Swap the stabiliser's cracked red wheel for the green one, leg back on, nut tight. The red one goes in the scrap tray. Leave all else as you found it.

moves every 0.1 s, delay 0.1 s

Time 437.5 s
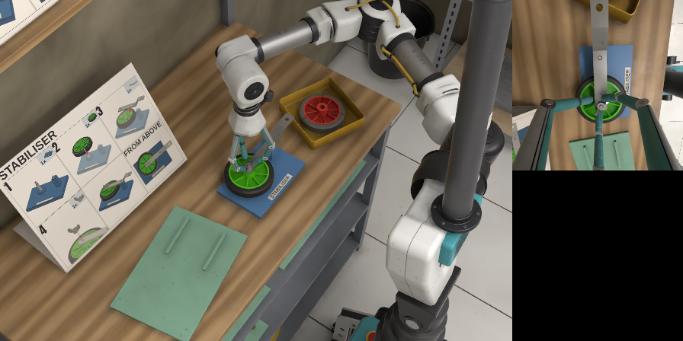C555 R495852504500600500536500407024t500483699i516506700m484512700e570779552

R502499499500523500500i497516500m503486497
R502499499500527500500i496516501m504485497
R502499499500528500500i496517501m504484497e503497501
R502499498500528500500
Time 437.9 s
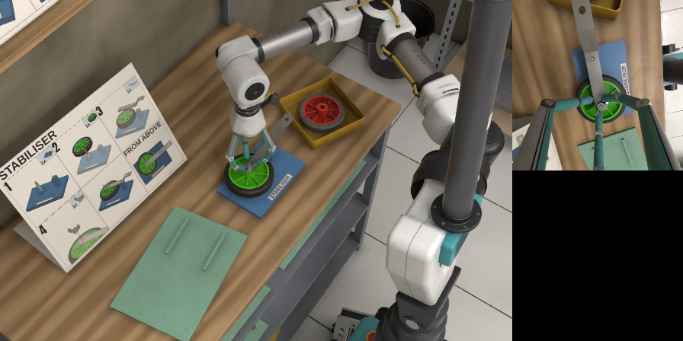C555 R496852504500600500515500401024t500483699i516505699m484513700e570779552

R501499498500521500500i496519500m505482496
Ri495520501
Rm505480495
Ri495522501m505479495
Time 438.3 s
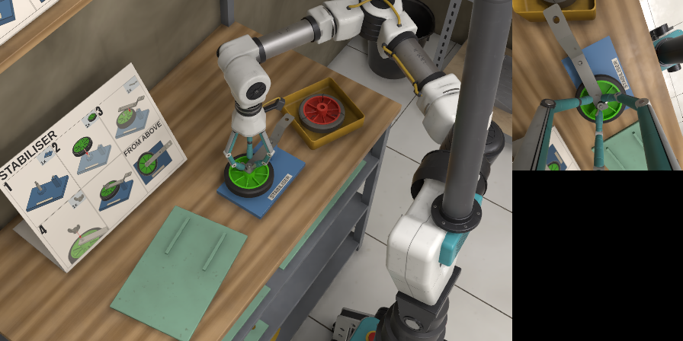C555 R496852504500600500495500400024t500483699i516504699m484513700e571778552

Ri495523500m506479495
R499499499i494524500m506478494
R499499499501500500500t500497500i497527500m503479494
R499499499501494500500t500491501i503531500m498481495
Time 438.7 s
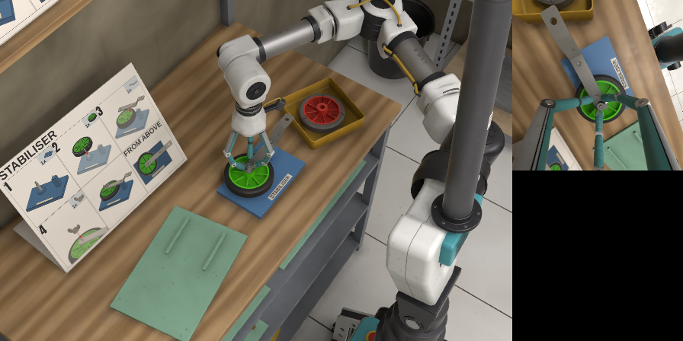C555 R496852504500600500494500400024t500483699i516504699m483513700e571778552

R498499499501486500500t500486501i509535499m491485496
R498498498500480500500t500484500i517539498m485488496
R497498497500476500500t500485499i523541497m479491497
R498498499500475500500i512501500m485502499
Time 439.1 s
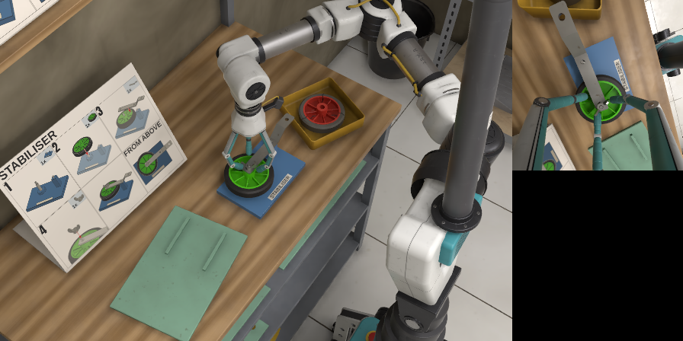C555 R496851504500600500508500400062t500465700i528540698m471502696e570779552

R499498499500474500500t500496500i502484502m495515503
R499496498500474500500i496481502m501515503
R499494498500475500500i499485501m503511502
R499487498501481501500
